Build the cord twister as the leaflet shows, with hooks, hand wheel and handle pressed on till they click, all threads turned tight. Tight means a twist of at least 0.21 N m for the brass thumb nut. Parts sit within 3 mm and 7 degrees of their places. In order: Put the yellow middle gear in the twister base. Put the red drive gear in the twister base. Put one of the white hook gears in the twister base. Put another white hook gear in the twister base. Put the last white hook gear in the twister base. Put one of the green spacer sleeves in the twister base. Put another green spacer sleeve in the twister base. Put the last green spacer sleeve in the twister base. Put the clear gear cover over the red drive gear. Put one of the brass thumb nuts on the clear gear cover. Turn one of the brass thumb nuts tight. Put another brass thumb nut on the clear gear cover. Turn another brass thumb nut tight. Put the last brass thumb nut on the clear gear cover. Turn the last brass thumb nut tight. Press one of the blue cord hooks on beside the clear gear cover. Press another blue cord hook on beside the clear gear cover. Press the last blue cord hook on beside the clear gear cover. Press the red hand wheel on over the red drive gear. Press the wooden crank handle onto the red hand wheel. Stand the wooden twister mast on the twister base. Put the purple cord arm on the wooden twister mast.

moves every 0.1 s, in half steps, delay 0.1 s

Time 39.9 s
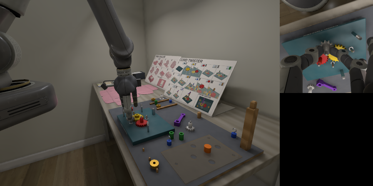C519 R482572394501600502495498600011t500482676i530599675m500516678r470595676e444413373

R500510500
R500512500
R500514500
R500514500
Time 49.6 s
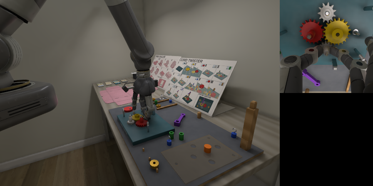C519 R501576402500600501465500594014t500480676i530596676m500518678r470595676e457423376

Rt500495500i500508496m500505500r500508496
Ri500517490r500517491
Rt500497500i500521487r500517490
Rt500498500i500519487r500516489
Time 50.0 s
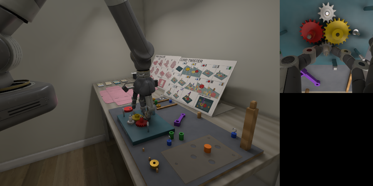C519 R501576402500600501465500594023t500476676i530606671m500523678r470607670e457423376

Ri500513490r500514489
R500494500i500508494
R500484500i500504496r500507495
R502470506i500502498
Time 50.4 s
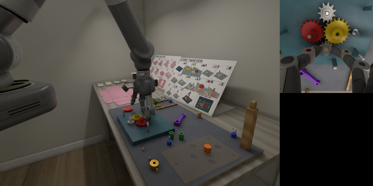C519 R501575402500600501465500594025t500474676i530624658m500523678r470622659e457422376

R504456513i500502498r500502499
R513454532500498500500
R521460550
R531474570500498500500
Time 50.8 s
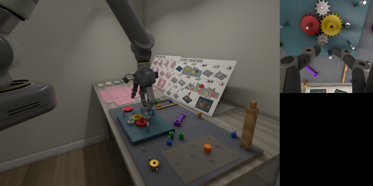C519 R503566407501600501464499593025t500474676i530622659m500523678r470624658e452419375

R535490586500498500500r500502498
R539502591500498500500
R540510593500496500500
R540514593
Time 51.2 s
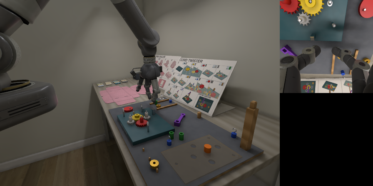C519 R511565426500600500463500593025t500474676i530623659m500523678r470623659e455424383

R538514593500498500500
R538514593500498500500
R539516591499496498500
R539516591
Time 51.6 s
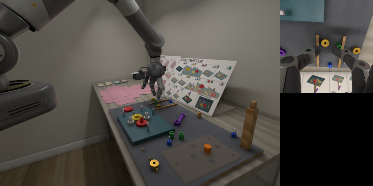C519 R519568446499600499461500592025t500474676i530623659m500523678r470623659e460436394

R539514591502498499500
R535512584502498499500
R531512570502498499500
R522508554502498499500
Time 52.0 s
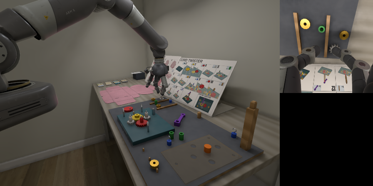C519 R527571466499600499460501592025t500474676i530623659m500523678r470623659e465452405

R517506537501498498500
R511502522
R505500509
hold
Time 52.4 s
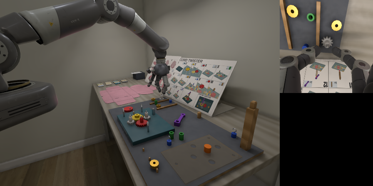C519 R530572473500600499459501591025t500474676i530623659m500523678r470623659e466462410

hold
hold
R498510501
R499522502
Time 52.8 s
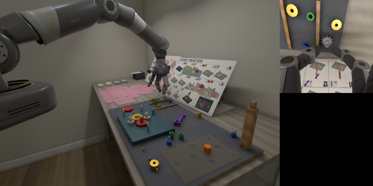C519 R530572473500600500459500591025t500474676i530623659m500523678r470623659e466462410

R497532503
R499536502t500504500i500502498m500495500r500502498
R498534501t500505500m500494500
R500526500t500505500
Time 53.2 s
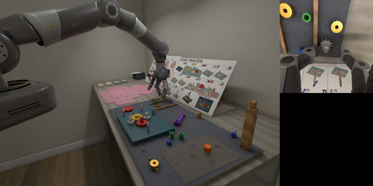C519 R530580473500600499459501591022t500476676i530623659m500521678r470623659e467466411

R500512500502500501500t500505500m500495500
Rt500505500
Rt500503499i500502498m500495498r500502498
Rt500504498i500498502m500491496r500498502
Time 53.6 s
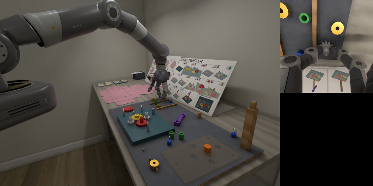C519 R530582473499600501459499591013t500481676i530622659m500517679r470622659e468468411

R500498500t500504498i500493505m500490496r500493505
R500492500t500506498i500491507r500491507
R499484498i500492506r500492506
R496474493499496498500i500496503r500496503
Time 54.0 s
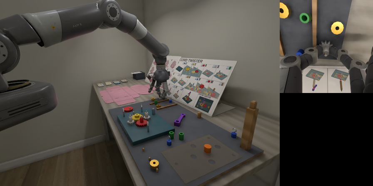C519 R530581473499600501459499591011t500481676i530611668m500515678r470611668e468468411

R487464483500494500500r500499501
R471460465500486500500
R457462444500478500500
R446466428498474501500
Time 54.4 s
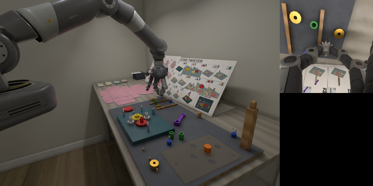C519 R525574468500600501451499587011t500481676i530609670m500515678r470609670e466457407

R437470420498472501500i500499500r500499500
R436474417498470501500
R437474418499468502500r500498501e468424449
R437474418499468502500i500495503r500495503
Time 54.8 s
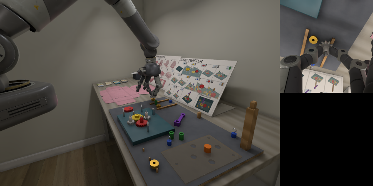C519 R512567450501600501433500574011t500481676i530607670m500515678r470607670e460437396

R437476418499470502500i500493504r500494504
R434476417499470502500
R436478417498470501500
R437488418498470501500i500497501r500501499
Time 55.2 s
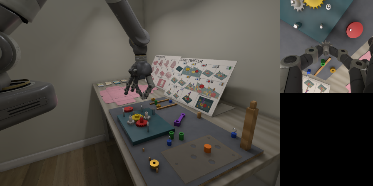C519 R498562432500600501417500556011t500481676i530601674m500515678r470602674e452422383

R441502426499472502500
R454522443499478502500i500497501r500501499
R469538459499484502500i500496502r500498501
R483540478
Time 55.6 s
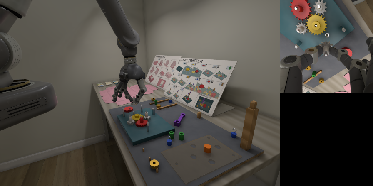C519 R487564417500600500408500539011t500481676i530598675m500515678r470603673e447415374

R493532492500496500500
R499518498
hold
hold
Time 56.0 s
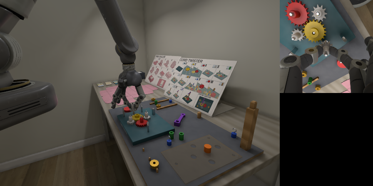C519 R485570415500600500407500536011t500481676i530595677m500515678r470601674e450417375

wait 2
R500500500500498500500
R500500500500494500500
R500500500500492500500
R500500500500490500500
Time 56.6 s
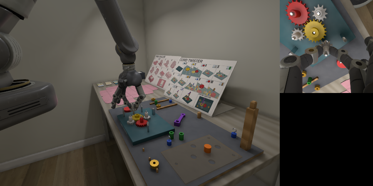C519 R485570415500600500406500534011t500481676i530595677m500515678r470601674e450417375

R500500500500490500500
R500502500500492500500
R500502500500492500500
R500500500500490500500
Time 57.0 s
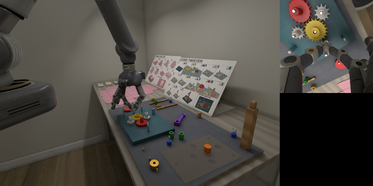C519 R485570415500600500404500528011t500481676i530595677m500515678r470601674e451417375

R499502498
R501506498502496499500
R500510500
R500510500500500500500
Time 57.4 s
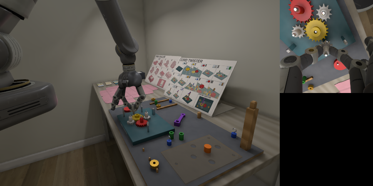C519 R485571415500600501403500522011t500481676i530595677m500515678r470601674e451418374

R500510500
R500510500
R500512500
R500512500
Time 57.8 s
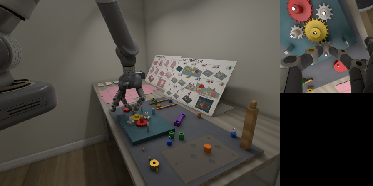C519 R485573415500600501403500523011t500481676i530595677m500515678r470601674e453419375

R500514500
R500514500
R500508500
R500502500
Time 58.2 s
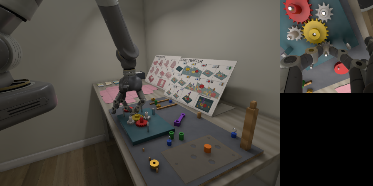C519 R485576415500600501403500523011t500481676i530595677m500515678r470601674e454421377

hold
hold
Rt500503499m500496499
Rt500499500m500499500
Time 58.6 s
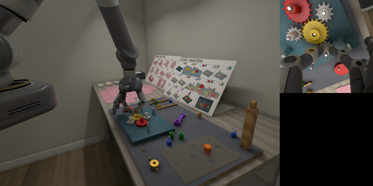C519 R485576415500600501403500522011t500481676i530595677m500515678r470601674e455421377

Rt500498500m500501500
Rt500497500m500503500
Rt500496500m500504500
Rt500495500i500508496m500506500r500507496
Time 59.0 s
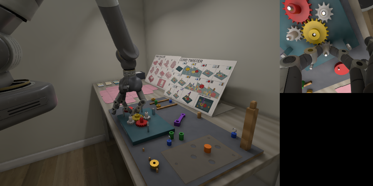C519 R485576415500600501403500522016t500478676i530595677m500518678r470601674e455421377

Ri500517491r500514491
Rt500498500i500519489r500518487
Ri500515490r500516488
Ri500511492m500501500r500511491
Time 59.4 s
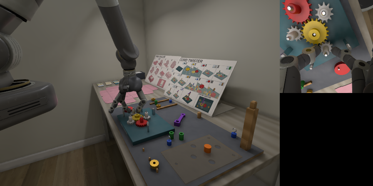C519 R485576415500600501403500522025t500474676i530612668m500523678r470615665e455421377

R500494500i500510492
R500482500i500508493r500503497
R503466503500498500500r500502498
R507452508500496500500
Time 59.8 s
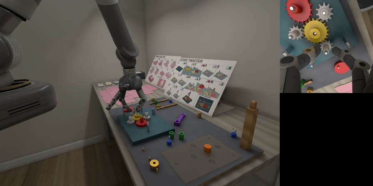C519 R485574415500600501403500522025t500474676i530622659m500523678r470623658e454420376

R517448522500492500500i500504496
R530454537499486502500
R545474554499480504500t500499500m500501500
R558496569499474504500
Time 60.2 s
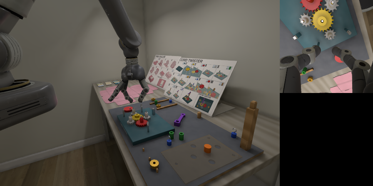C519 R490563421499600500401499514026t500474676i530622660m500523678r470624657e450417373

R564516575499470504500
R563528580501470504500
R564536577501470502500e551572548
R564538575501470502500
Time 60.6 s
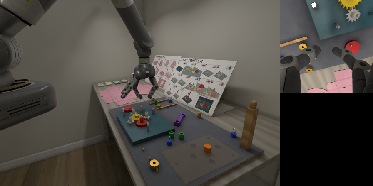C519 R504567438495600499400495491027t500474676i530622660m500524678r470624657e462428379

R556536571501472502500
R551530560500476500500
R539522547500482500500
R527516534502488499500
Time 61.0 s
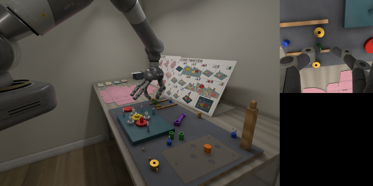C519 R516574452493600497404493472027t500474676i530622660m500524678r470624657e471445390

R514510521502492499500
hold
hold
hold
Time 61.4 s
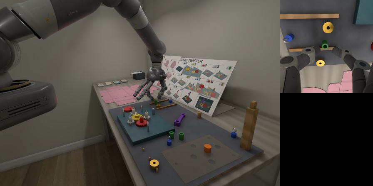C519 R518576456493600497406492467027t500474676i530622660m500524678r470624657e474452393

hold
R502500499
hold
R501500498
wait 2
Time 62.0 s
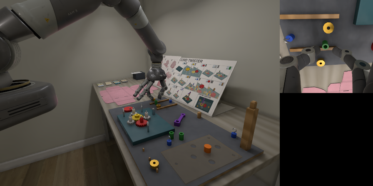C519 R519576456493600498406493467027t500474676i530622660m500524678r470624657e474451392

hold
R498512501
R500526500t500504500i500503497m500495500
R500534500t500505500m500494500
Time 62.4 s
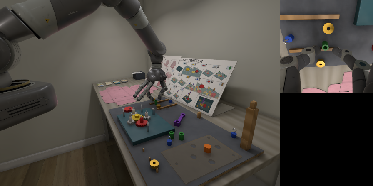C519 R518578456493600498406493467027t500474676i530622660m500524678r470624657e474452393

R500532500t500505500
R500518500t500505500m500494500
Rt500501499m500498499
R499500498t500504499i500502498m500494498r500498502
